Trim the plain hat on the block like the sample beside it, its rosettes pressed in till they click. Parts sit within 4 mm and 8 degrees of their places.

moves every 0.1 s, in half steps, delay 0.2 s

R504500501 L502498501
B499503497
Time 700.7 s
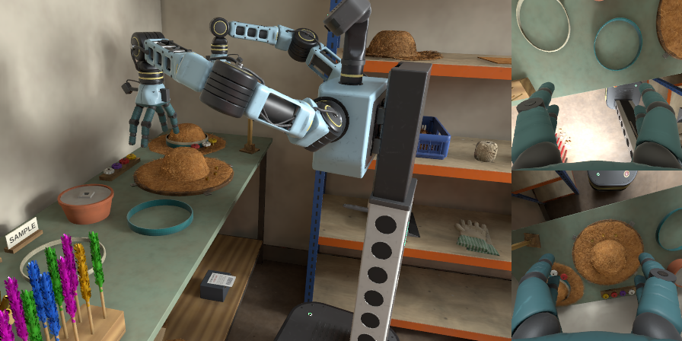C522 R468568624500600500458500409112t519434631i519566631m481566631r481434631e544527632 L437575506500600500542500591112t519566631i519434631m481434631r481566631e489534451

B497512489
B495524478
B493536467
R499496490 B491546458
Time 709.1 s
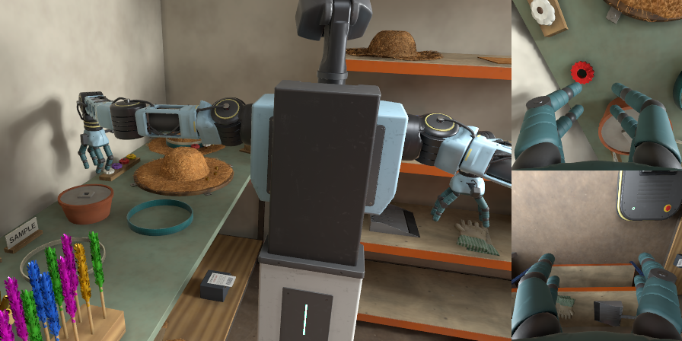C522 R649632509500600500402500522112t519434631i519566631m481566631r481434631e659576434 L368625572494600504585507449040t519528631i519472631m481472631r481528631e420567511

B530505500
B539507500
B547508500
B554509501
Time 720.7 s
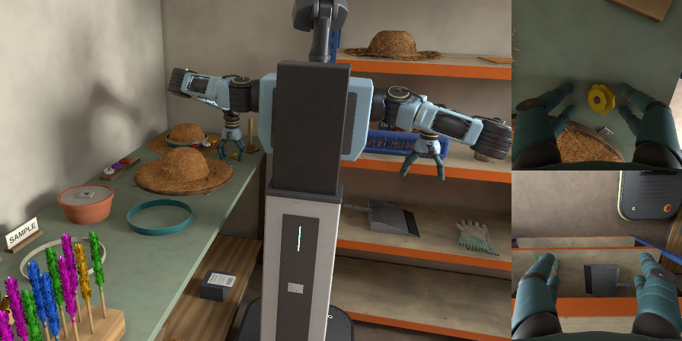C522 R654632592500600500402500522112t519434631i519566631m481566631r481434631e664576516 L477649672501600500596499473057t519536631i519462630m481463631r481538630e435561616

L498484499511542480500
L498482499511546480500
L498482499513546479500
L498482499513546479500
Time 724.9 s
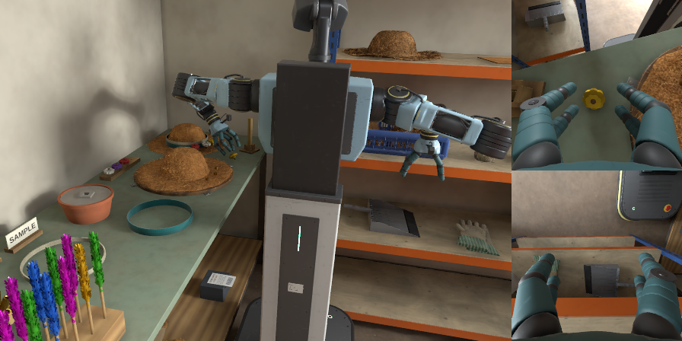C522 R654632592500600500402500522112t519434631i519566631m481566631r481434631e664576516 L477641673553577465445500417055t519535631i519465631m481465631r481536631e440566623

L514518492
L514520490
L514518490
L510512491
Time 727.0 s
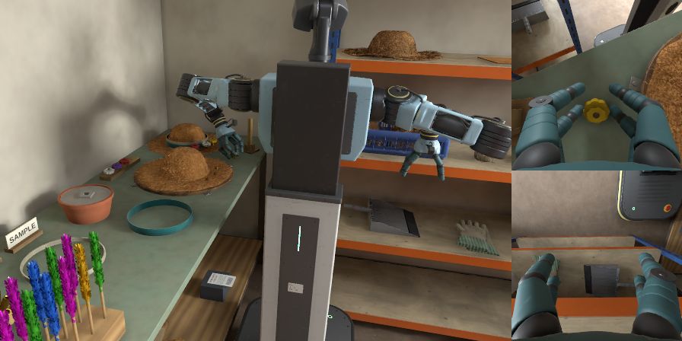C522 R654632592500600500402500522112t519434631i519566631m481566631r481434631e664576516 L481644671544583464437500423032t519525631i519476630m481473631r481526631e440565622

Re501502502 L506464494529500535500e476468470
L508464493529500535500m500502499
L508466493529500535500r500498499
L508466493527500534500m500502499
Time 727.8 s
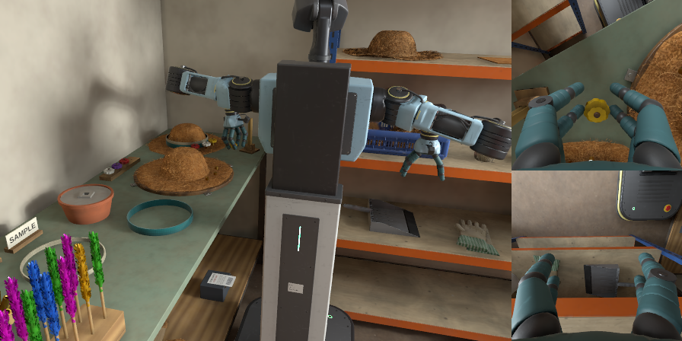C522 R654632592500600500402500522112t519434631i519566631m481566631r481434631e664576516 L482634670509599493437500423034t519525631i519475631m481474631r481526631e433558614

L501490498m500503500r500497500
Lm500503499
L499498498
hold
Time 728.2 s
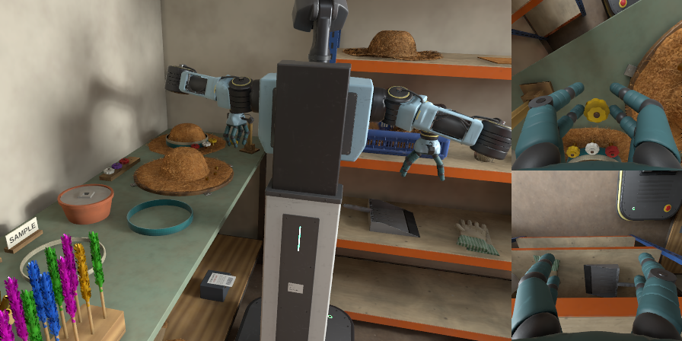C522 R654632592500600500402500522112t519434631i519566631m481566631r481434631e664576516 L482632670500600500437501422034t519525631i519475631m481474631r481526631e433558614

hold
L499496496500494500500
L498490492500486500500r500497499
L493484485498472501500
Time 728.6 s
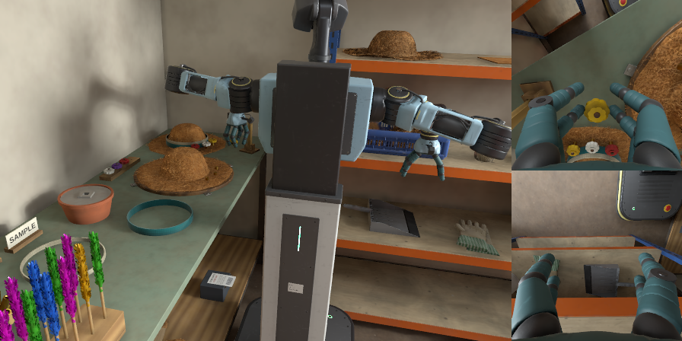C522 R654632592500600500402500522112t519434631i519566631m481566631r481434631e664576516 L482632670500600500437500422034t519525631i519475631m481475631r481526631e433558614

L491482478498462501500
L486482469498454501500
L481484460498452501500
L477486453498450501500
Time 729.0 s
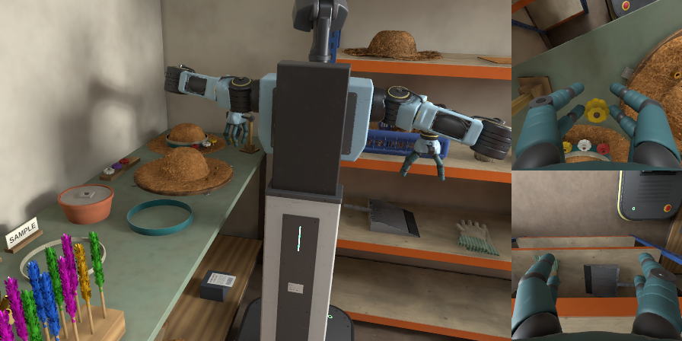C522 R654632592500600500402500522112t519434631i519566631m481566631r481434631e664576516 L482630667500600500449500414034t519525631i519475631m481475631r481525631e432558611

L475488445498450501500m500502500
L474492441498450501500
L473496439498450501500r500498500
L474498441498450501500
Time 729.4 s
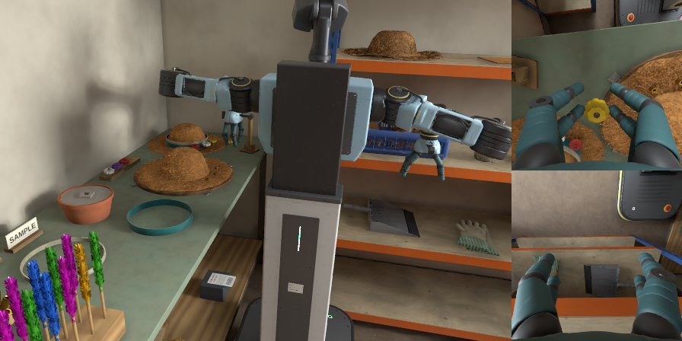C522 R654632592500600500402500522112t519434631i519566631m481566631r481434631e664576516 L478628660500600499475499403034t519525631i519475631m481474631r481525631e427561603

L474500441498450499500
L474500441498450501500
L474502441498450501500e487532431
L474504441498450501500
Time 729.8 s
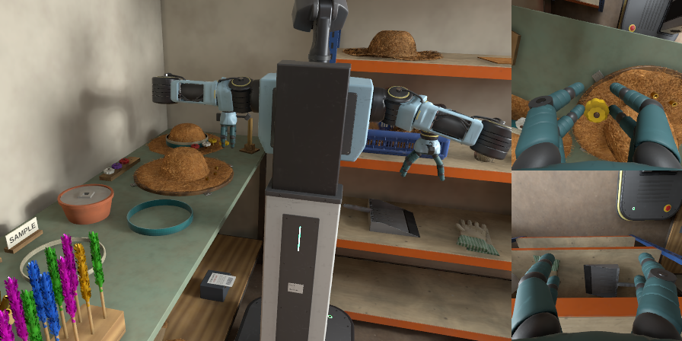C522 R654632592500600500402500522112t519434631i519566631m481566631r481434631e664576516 L474628651500600498503498400034t519525631i519475631m481475631r481525631e424565592

L474506443498452501500
L475510445498458499500r500499500
L477514446498468501500
L479516452498480501500
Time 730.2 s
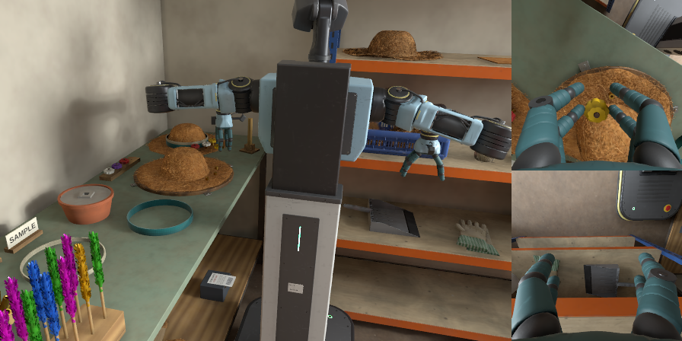C522 R654632592500600500402500522112t519434631i519566631m481566631r481434631e664576516 L470628641501600498530498405034t519525631i519475631m481475631r481525631e423570581

L481516460
L488512474
L493506485
hold
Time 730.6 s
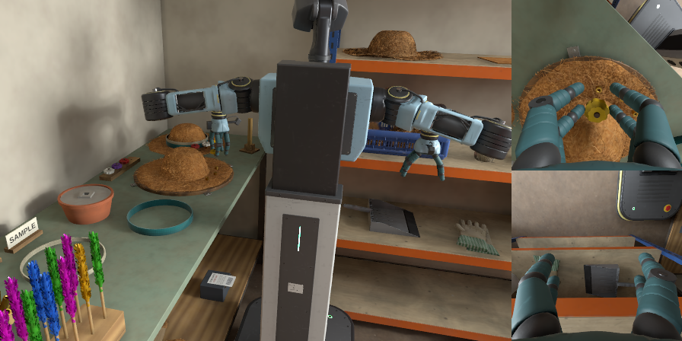C522 R654632592500600500402500522112t519434631i519566631m481566631r481434631e664576516 L466631634501600497541497409034t519525631i519475631m481475631r481526631e423573572

hold
hold
L507512502500498500500
L512526507501498502500m500501499
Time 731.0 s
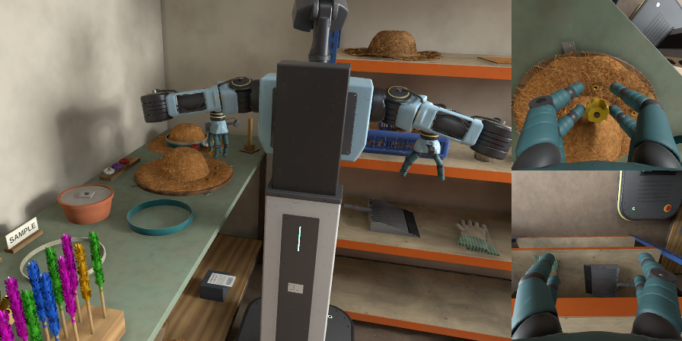C522 R654632592500600500402500522112t519434631i519566631m481566631r481434631e664576516 L466631633501600497541497409034t519525631i519475631m481475631r481526631e423573571

L515538508501498502500
L512540507
L507534504m500501500
L504526499
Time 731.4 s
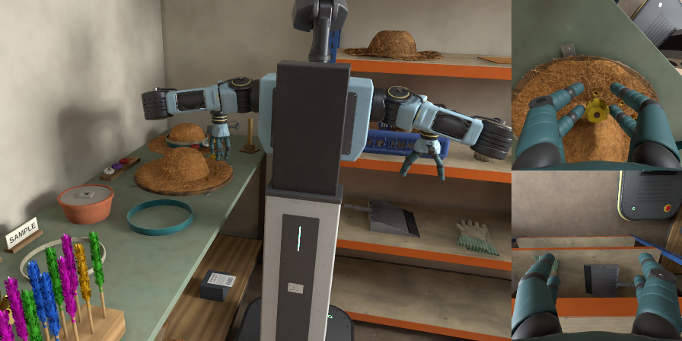C522 R654632592500600500402500522112t519434631i519566631m481566631r481434631e664576516 L468636634500600497542497409034t519525631i519475631m481475631r481526631e423571575

L502518499r500498499
L501516498r500498499
L499516498
L499516498m500503500
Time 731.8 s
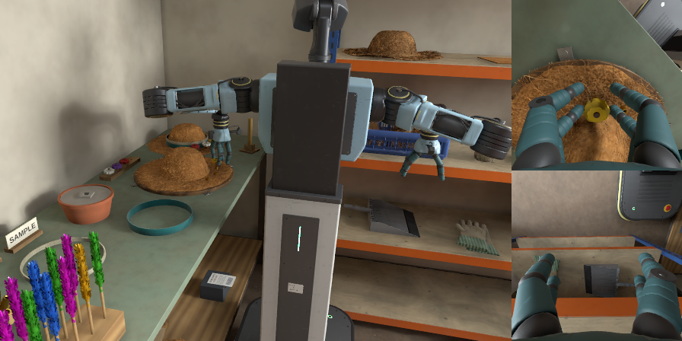C522 R654632592500600500402500522112t519434631i519566631m481566631r481434631e664576516 L468640634500600497542497409034t519525631i519475631m481473631r481526631e422571576

hold
L500506500
hold
Lm500504499
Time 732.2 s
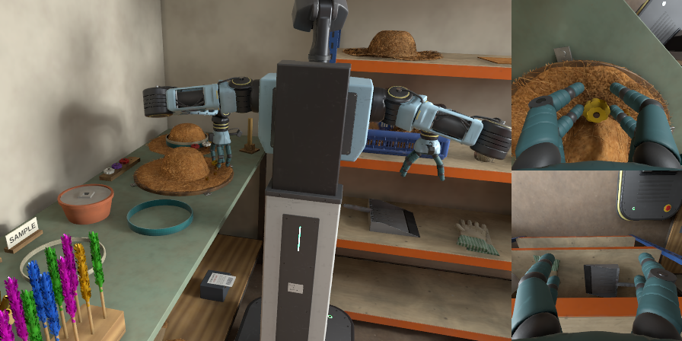C522 R654632592500600500402500522112t519434631i519566631m481566631r481434631e664576516 L468642634500600497542497409034t519525631i519475631m481473631r481526631e422570577

Lr500497500
Lr500496500
Lt500504500i500495500m500500499r500501500
Lm500499499
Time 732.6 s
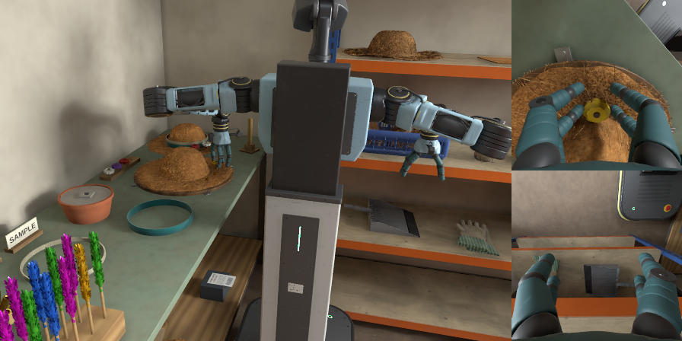C522 R654632592500600500402500522112t519434631i519566631m481566631r481434631e664576516 L468642634500600497542497409034t519525631i519475631m481474631r481527631e422570577

Li500496500m500499499r500501499
Lm500499500r500501499
L499492498500502500500m500498500r500501500
L499478498500510500500
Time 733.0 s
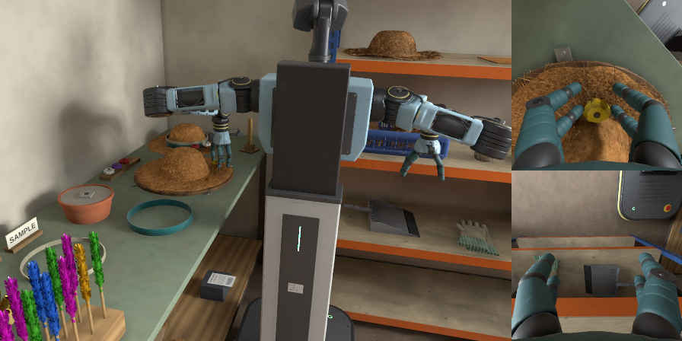C522 R654632592500600500402500522112t519434631i519566631m481566631r481434631e664576516 L468642634500600497542497409042t519529631i519471631m481472630r481528631e422570577

L499458498500520500500
L498436499500530500500r500501500
L494420500500538500500t500497500i500504500m500503500r500497500
L487412500500544500500t500494499i500509498m500509499r500491498
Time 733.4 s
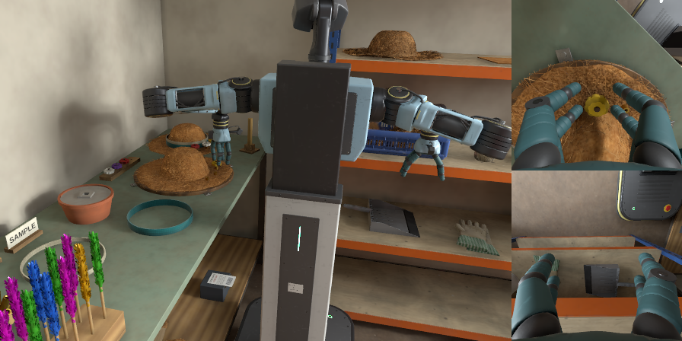C522 R654632592500600500402500522112t519434631i519566631m481566631r481434631e664576516 L468637634500600497534498406042t519529631i519471631m481471631r481529631e422570575

L479416500500548500500t500498500i500503500m500503500r500497500
L466426500500550500500t500501500i500499500m500499500r500501500
L448442501500550500500i500496501m500496501e504514472
L430458502500550500500
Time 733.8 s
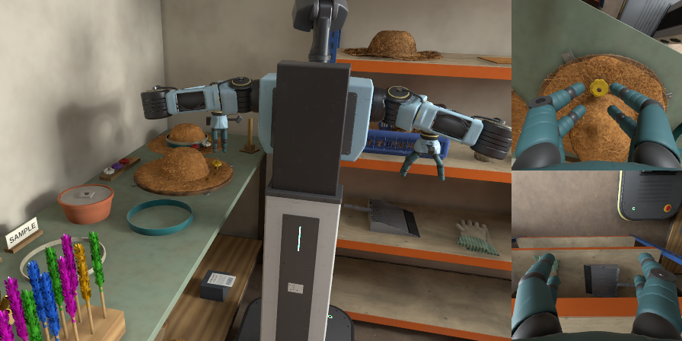C522 R654632592500600500402500522112t519434631i519566631m481566631r481434631e664576516 L465624634500600498509498400035t519526631i519475631m481475630r481525630e423571572

L413474503500550500500
L402486502500550500500
L397494504500550500500e507508467
L395498505500550500500e506510471
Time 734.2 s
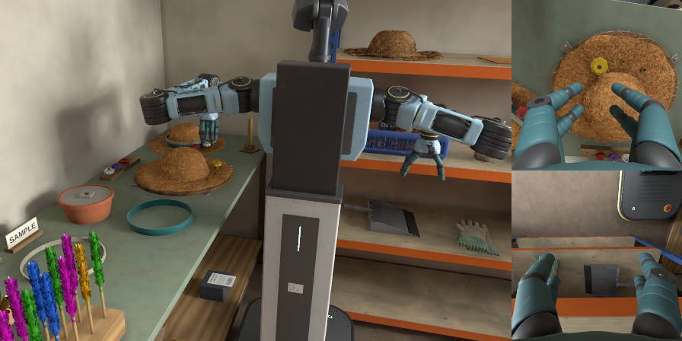C522 R654632592500600500402500522112t519434631i519566631m481566631r481434631e664576516 L453618635500600498481498402039t519528631i519472631m481472631r481528631e424573566

L395500505501550502500
L395500505501550502500
L394500503501550502500
L394500503501550502500e501498496
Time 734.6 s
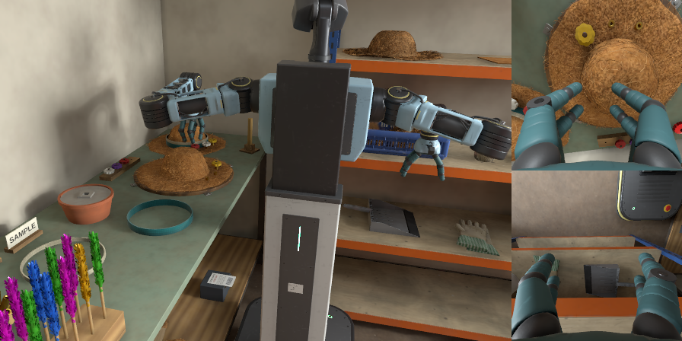C522 R654632592500600500402500522112t519434631i519566631m481566631r481434631e664576516 L436618636500600499455499411039t519528631i519472631m481472631r481528631e424574562

L395500505501550502500e499496502
L395500505501550502500e497496511
L397500506501550502500e496494514
L397500504501550502500e495492518
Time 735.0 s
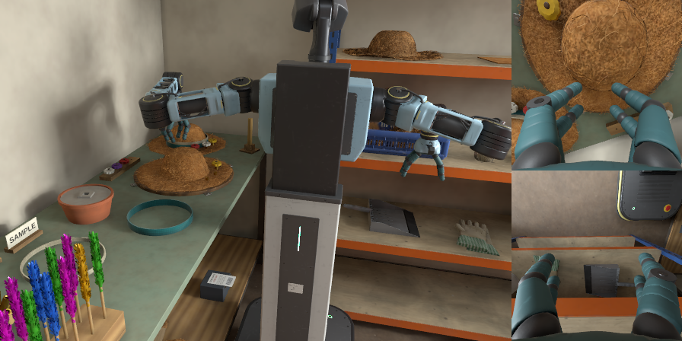C522 R654632592500600500402500522112t519434631i519566631m481566631r481434631e664576516 L419618637500600499432499427039t519528631i519472631m481472631r481528631e424573562

L397500504501550502500e494490523
L395500505501550502500e495488525
L395500505501550502500e493486533
L395500505501550502500e493486540
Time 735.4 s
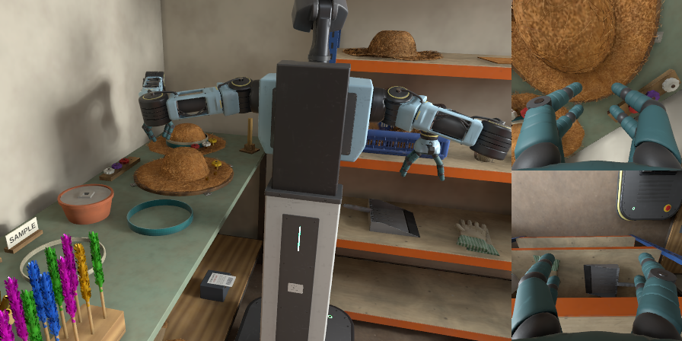C522 R654632592500600500402500522112t519434631i519566631m481566631r481434631e664576516 L403618638501600499414500448039t519528631i519472631m481472631r481528631e423572565

L397502504501550502500
L401508505501548504500
L407524505501544504500
L412544506501536502500
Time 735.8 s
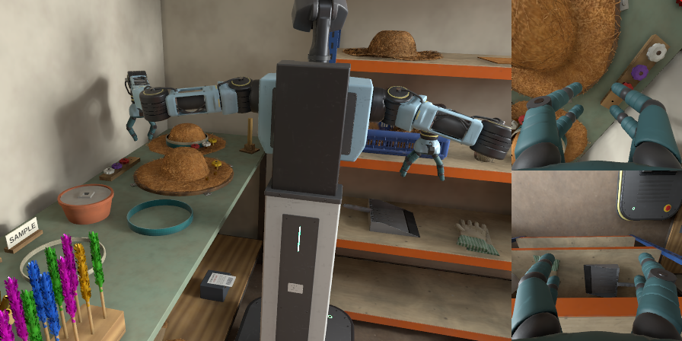C522 R654632592500600500402500522112t519434631i519566631m481566631r481434631e664576516 L386618639501600500403501474039t519528631i519472631m481472631r481528631e422569572

L422566505501526502500
L436582503
L450580501
L466564500
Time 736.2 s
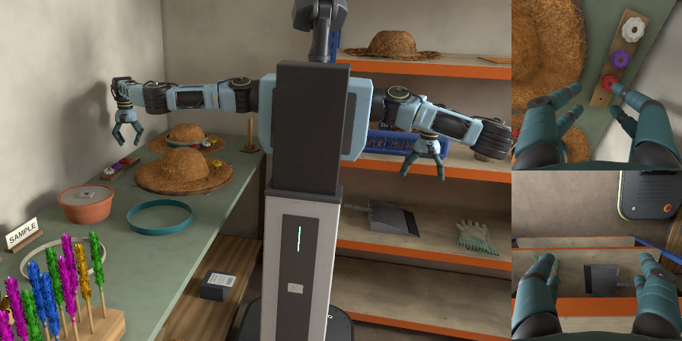C522 R654632592500600500402500522112t519434631i519566631m481566631r481434631e664576516 L374628640502600500400502491039t519528631i519472631m481472631r481528631e422567582

L479542498
L489522499501500504500
hold
hold
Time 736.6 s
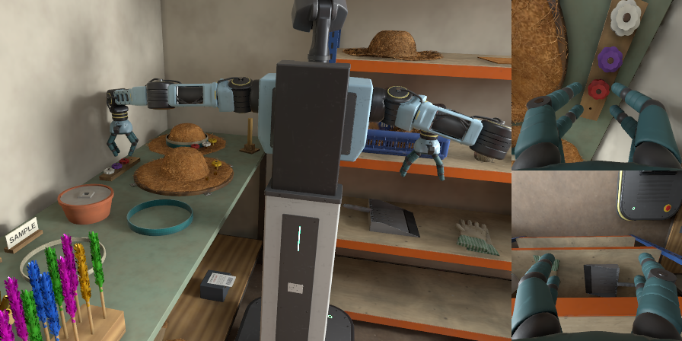C522 R654632592500600500402500522112t519434631i519566631m481566631r481434631e664576516 L369636640501600500400501491039t519528631i519472631m481472631r481528631e423567588

L499498498
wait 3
L500512500
L501526502
L501536502
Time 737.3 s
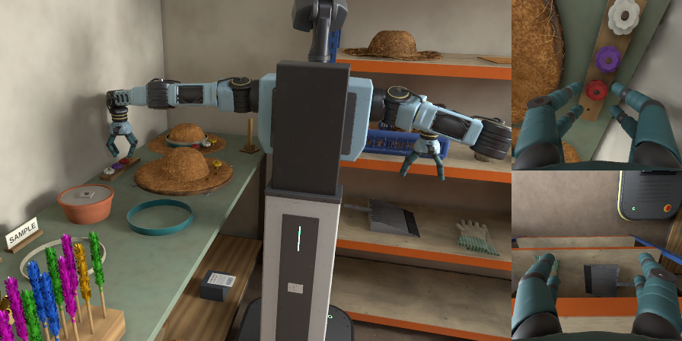C522 R654632592500600500402500522112t519434631i519566631m481566631r481434631e664576516 L369637640500600500400500492039t519528631i519472631m481472631r481528631e423567588

L501536502t500499500i500501500m500501500r500499500
L500532500t500497500i500506499m500506499r500495500
L500526500t500499500i500501500m500501500r500500501
L499516498t500497499i500506499m500506499r500495499
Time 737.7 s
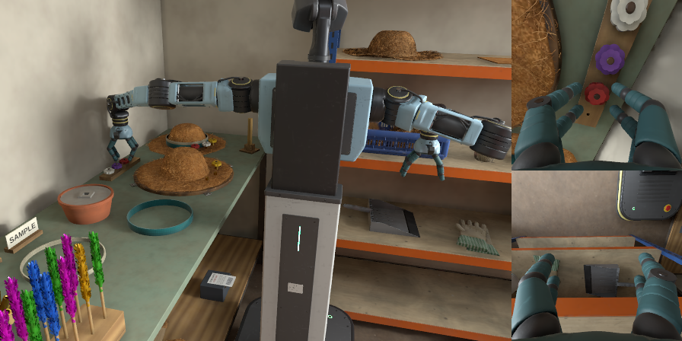C522 R654632592500600500402500522112t519434631i519566631m481566631r481434631e664576516 L369642640500600500400500492039t519527631i519473631m481472631r481527631e424567592

L499508498t500501500i500499500m500499500r500501500
Lt500501500
Lt500496500i500504500m500504500r500496500
Lt500496500i500504500m500504500
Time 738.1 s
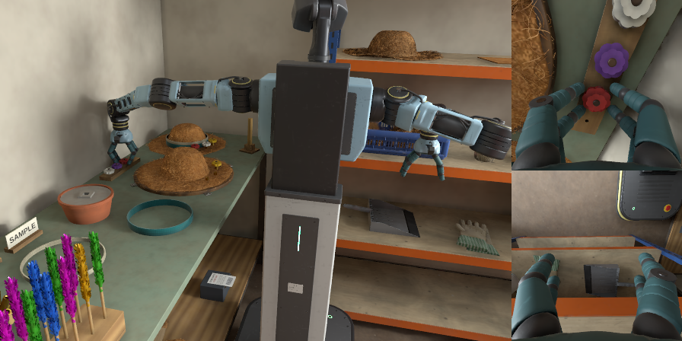C522 R654632592500600500402500522112t519434631i519566631m481566631r481434631e664576516 L369645641500600500400500492033t519526631i519476631m481476631r481525631e424567594

Lt500496500
Lt500500501i500501500m500500501r500500501
Lt500497499i500505499m500504499r500496499
Lt500497499m500505499r500496499
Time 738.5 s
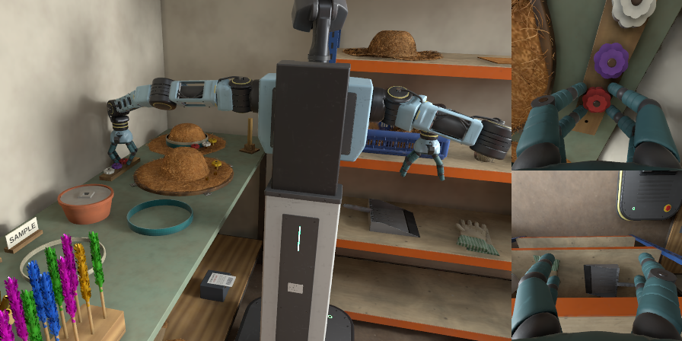C522 R654632592500600500402500522112t519434631i519566631m481566631r481434631e664576516 L369645641500600500400500492027t519522631i519479631m481479631r481521631e424567594

Li500505499r500495499
Lt500498500
L502496499
L502486499
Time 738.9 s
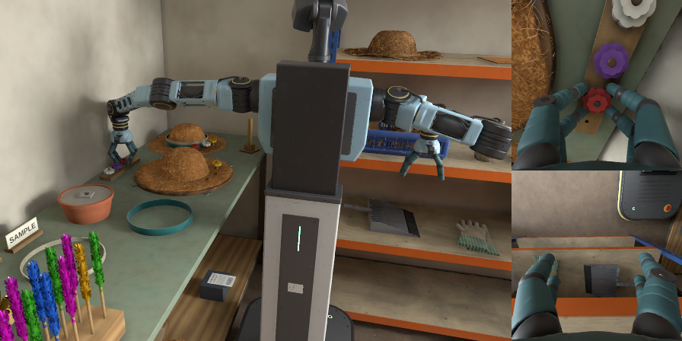C522 R654632592500600500402500522112t519434631i519566631m481566631r481434631e664576516 L369645641500600500400500492023t519520630i519481630m481481630r481520630e424567594

L504470499
L513446502
L528428508e489494449
L544424516e490492447
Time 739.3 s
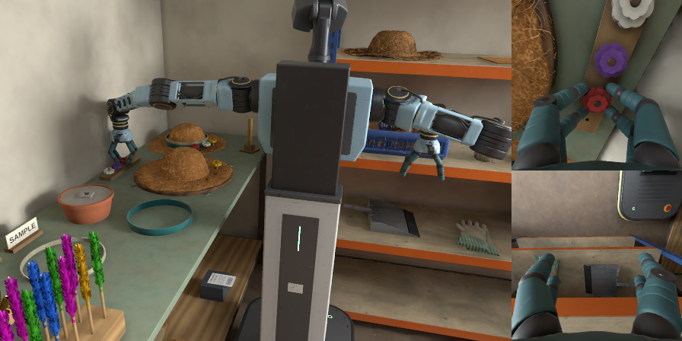C522 R654632592500600500402500522112t519434631i519566631m481566631r481434631e664576516 L369643641500600500400500492022t519520631i519482630m481481630r481519631e424567591

L556430521
L556446521
L544462516
L528478508
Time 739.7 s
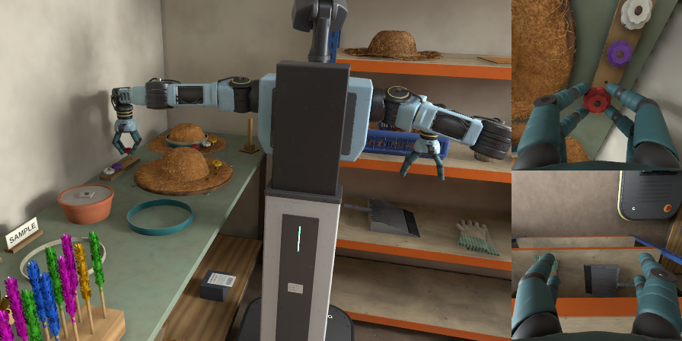C522 R654632592500600500402500522112t519434631i519566631m481566631r481434631e664576516 L376632643500600500400500492022t519520631i519482630m481482630r481519631e422566583

L514488504
hold
hold
hold
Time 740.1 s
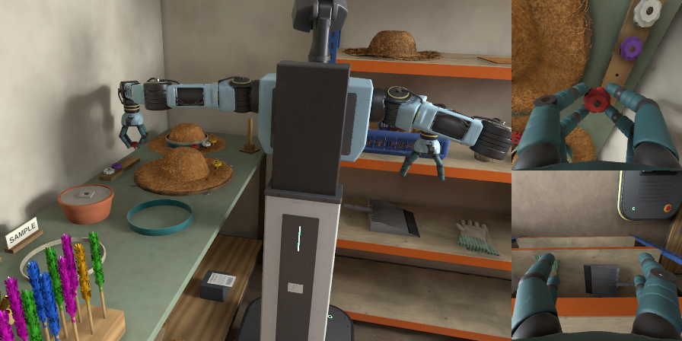C522 R654632592500600500402500522112t519434631i519566631m481566631r481434631e664576516 L380628645500600500400500491022t519520631i519482630m481482630r481519631e422565581

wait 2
B499500500
B491500500
B476500499
B461501499
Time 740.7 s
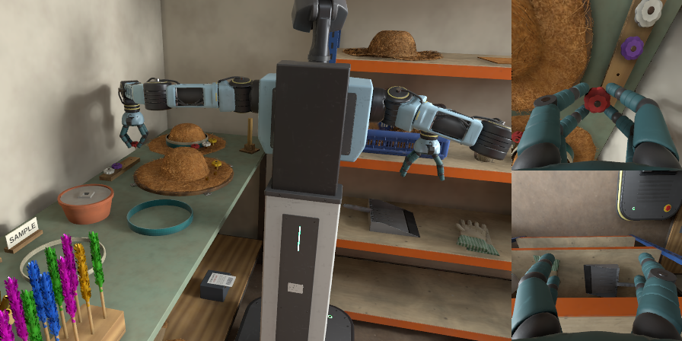C522 R654632591500600500402500522112t519434631i519566631m481566631r481434631e663576515 L380628645500600500400500492022t519520631i519482630m481482630r481519631e422565580

B450501499
B445501499
L502500499t500498499 B448500499
B457500499
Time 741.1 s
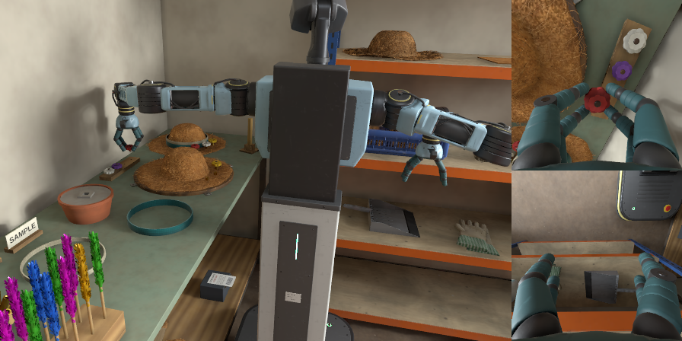C522 R650632574500600500402500522112t519434631i519566631m481566631r481434631e658576495 L376628628500600500400500492022t519520631i519482630m481482630r481518631e417565561

B470500499
Lt500499500 B486500500
hold
hold
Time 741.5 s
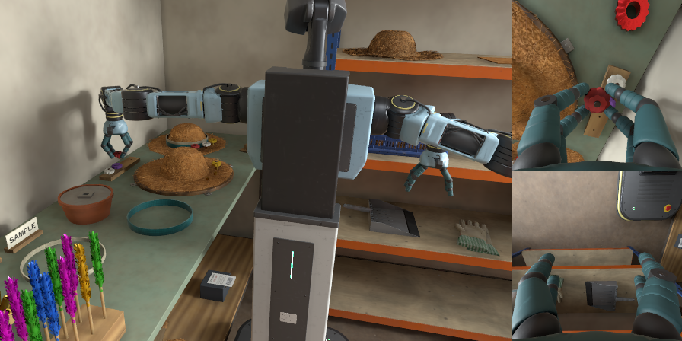C522 R646632556500600500402500522112t519434631i519566631m481566631r481434631e656576482 L373628611500600501400500492021t519519630i519482630m481482630r481518630e414565548

hold
hold
hold
hold
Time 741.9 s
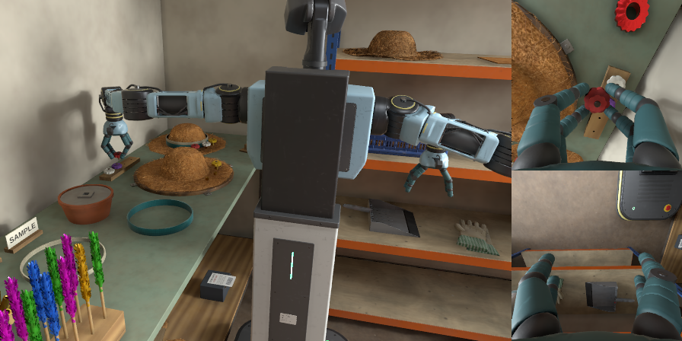C522 R646632558500600500402500522112t519434631i519566631m481566631r481434631e656576482 L373629613500600500400500492021t519519630i519482630m481482630r481518630e415565549

hold
hold
L508482498500494500500
L520464496500486500500
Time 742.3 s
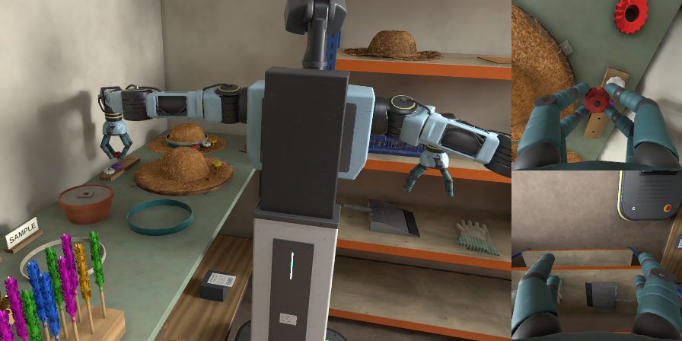C522 R646632558500600500402500522112t519434631i519566631m481566631r481434631e656576482 L373628612500600500400500492021t519519630i519482630m481482630r481518630e415565549

L546446494500476500500
L577440493500466500500
L606452491500462500500
L624470488500460500500
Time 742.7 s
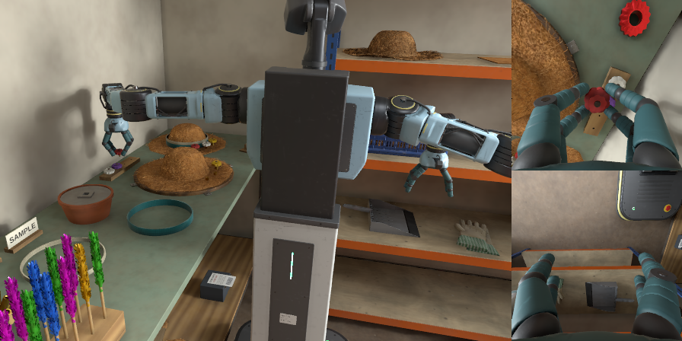C522 R646632558500600500402500522112t519434631i519566631m481566631r481434631e656576482 L377623612500600500401500484021t519519630i519482630m481482630r481518630e414565544

L634486487499460498500e504510451
L638494487499460498500e504510459
L641498489499460498500e505512467
L643500488499462498500
